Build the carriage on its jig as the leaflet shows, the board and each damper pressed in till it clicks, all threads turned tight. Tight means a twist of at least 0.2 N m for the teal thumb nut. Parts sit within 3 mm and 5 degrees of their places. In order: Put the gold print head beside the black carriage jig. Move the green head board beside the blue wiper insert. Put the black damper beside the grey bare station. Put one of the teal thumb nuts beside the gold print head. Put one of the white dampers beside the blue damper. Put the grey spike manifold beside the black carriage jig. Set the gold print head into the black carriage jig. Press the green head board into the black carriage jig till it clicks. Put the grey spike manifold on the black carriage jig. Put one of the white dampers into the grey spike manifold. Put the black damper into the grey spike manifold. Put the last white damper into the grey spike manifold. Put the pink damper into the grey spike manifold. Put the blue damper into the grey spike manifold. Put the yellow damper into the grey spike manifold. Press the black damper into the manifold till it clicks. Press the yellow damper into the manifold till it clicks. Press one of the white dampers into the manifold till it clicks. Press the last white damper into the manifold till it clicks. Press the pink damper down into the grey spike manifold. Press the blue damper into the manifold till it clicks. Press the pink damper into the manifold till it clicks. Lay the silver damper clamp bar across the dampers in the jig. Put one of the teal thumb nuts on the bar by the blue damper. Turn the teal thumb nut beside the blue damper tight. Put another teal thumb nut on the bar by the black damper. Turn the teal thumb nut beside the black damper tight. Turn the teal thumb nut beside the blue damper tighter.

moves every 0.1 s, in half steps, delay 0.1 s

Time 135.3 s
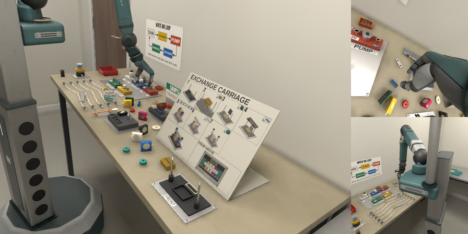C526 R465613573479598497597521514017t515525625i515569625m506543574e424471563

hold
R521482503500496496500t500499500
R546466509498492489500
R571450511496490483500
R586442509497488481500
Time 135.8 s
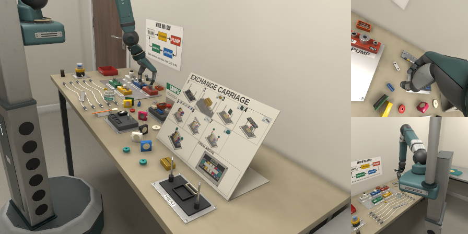C526 R470610574483598496597517517017t515524625i515569625m506543574e423470563

R599442503494488480500
R606452494494492480500
R610468479495496482500
R610488465495498484500
R606514454494502490500
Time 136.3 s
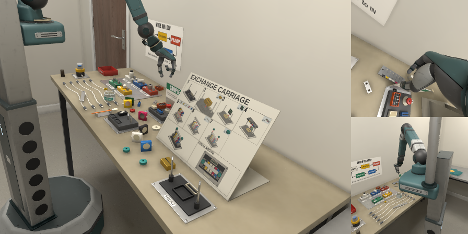C526 R497597573501600491597501525017t515524625i515569625m506543574e423469561

R600536445496504493500
R590556440496506498500
R577570439497506499500
R560582449498506501500
R543588460498504501500
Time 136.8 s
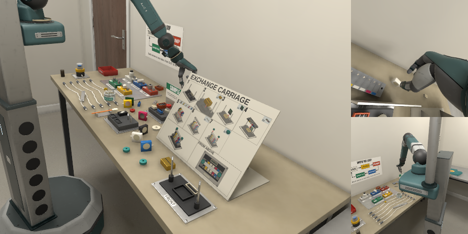C526 R523607559504599486598499521018t515524625i515569625m506543574e433490555

R523576476498502501500
R507558488500502500500
R501532497
hold
R500502500
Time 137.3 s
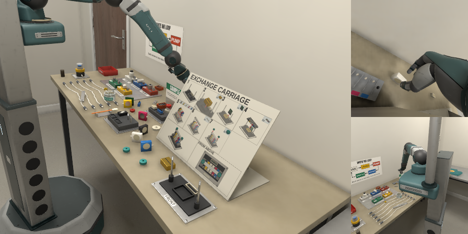C526 R529624553503599485598500519018t515524625i515569625m506543574e437510552

hold
R500504500t500506500i500495500
R500514500
R501526502i500495500
R501528502t499505500i500495500
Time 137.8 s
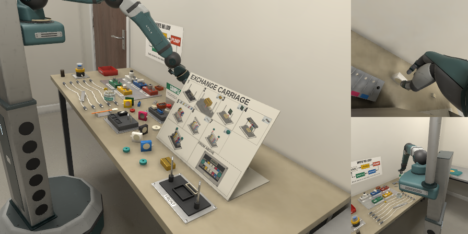C526 R529626553503599485598500519011t515529625i515566625m506543574e437513552

R500524500t499504500i500495500
R500514500t500505500i501495500
R500506500t500505500i501494500
Rt500501500i500498500
Rt500504498i500496498m500500499
